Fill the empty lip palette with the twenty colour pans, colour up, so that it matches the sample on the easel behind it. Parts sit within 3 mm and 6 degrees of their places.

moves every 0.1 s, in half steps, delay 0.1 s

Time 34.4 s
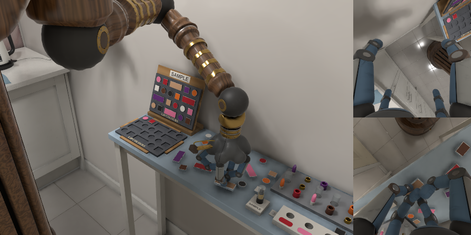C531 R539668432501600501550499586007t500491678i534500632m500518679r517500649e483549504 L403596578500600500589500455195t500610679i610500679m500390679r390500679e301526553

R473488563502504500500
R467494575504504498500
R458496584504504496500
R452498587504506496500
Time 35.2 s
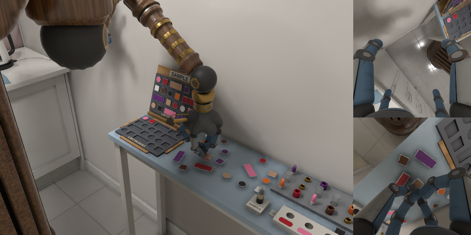C531 R521665467504600505556494583007t500491678i534500632m500518679r517500649e450531508 L402596578500600500589500455195t500610679i610500679m500390679r390500679e301526553

R436500581504506498500e401484489
R437498579504506498500e393500484
R437500579506506497500e406498479
R434500581506504497500e402504475
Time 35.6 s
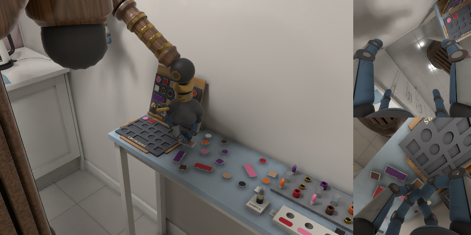C531 R507665486506600508559490580007t500491678i534500632m500518679r517500649e428527505 L403596578500600500589500455195t500610679i610500679m500390679r390500679e301526553

R435498579504504496500e411500472
R437500577504506496500e419502471
R446502570504506498500e430514474
R455502561504504498500e448512478
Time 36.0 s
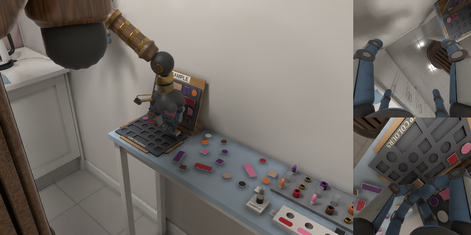C531 R492665504510599511563486577007t500491678i534500632m500518679r517500649e407526498 L402596578500600500589500455195t500610679i610500679m500390679r390500679e301525553

R464504548504502498500e473498487
R474506537e485500492
R483508524502500500500e492504497
R490510513502502498500e498506500
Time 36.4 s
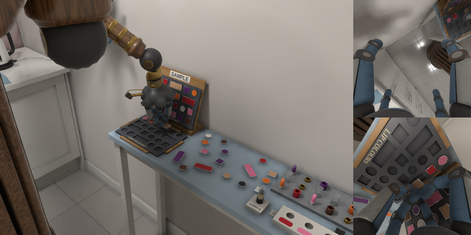C531 R484666516511599512564484575007t500491678i534500632m500518679r517500649e399527495 L403596578500600500589500455195t500610679i610500679m500390679r390500679e301525553

R495506506e498504500
R498504502502500500500
hold
hold
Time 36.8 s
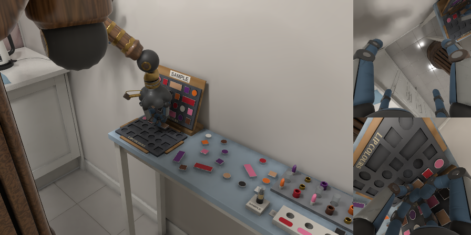C531 R482668519512598513565483574007t500491678i534500632m500518679r517500649e398528494 L403596578500600500589500455195t500610679i610500679m500390679r390500679e301526553

R502500496
hold
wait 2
R500500496
R500504496
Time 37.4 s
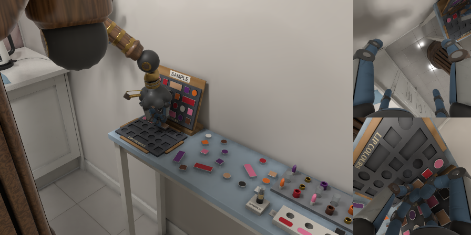C531 R482668519511598513565483574007t500491678i534500632m500518679r517500649e398528494 L403596578500600500589500455195t500610679i610500679m500390679r390500679e301526553

R500508496
R502510498
R502508498
R500506498
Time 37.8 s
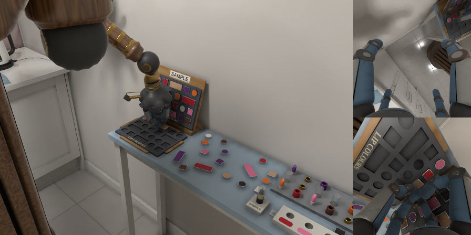C531 R482670519511598513565483574007t500491678i534500632m500518679r517500649e399530495 L403596578500600500589500455195t500610679i610500679m500390679r390500679e301526553

hold
R500500496
hold
hold
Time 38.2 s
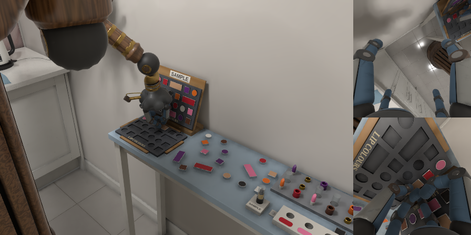C531 R482670519511598513565483574007t500492678i534500632m500518679r517500649e399530495 L402596578500600500589500455195t500610679i610500679m500390679r390500679e301526553

hold
Rt500496500m500503500
hold
Rt500495500
Rt500495501m500503500
Rt500495501
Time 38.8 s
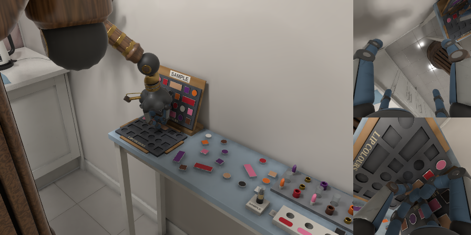C531 R482670519511598513565483574013t500488678i534500632m500521679r517500649e399531495 L403596578500600500589500455195t500610679i610500679m500390679r390500679e301526553

Rt500495500m500501500
Rt500495500
Rt500495500
hold
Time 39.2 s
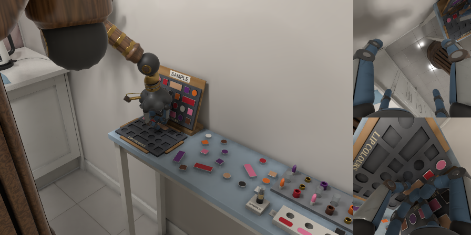C531 R482670519511598513565483574021t500482678i534500632m500522678r517500649e399531495 L403596578500600500589500455195t500610679i610500679m500390679r390500679e301526553

hold
R502490496500498500500t500497501
R505482493500496500500
R514476485498492500500t500499500
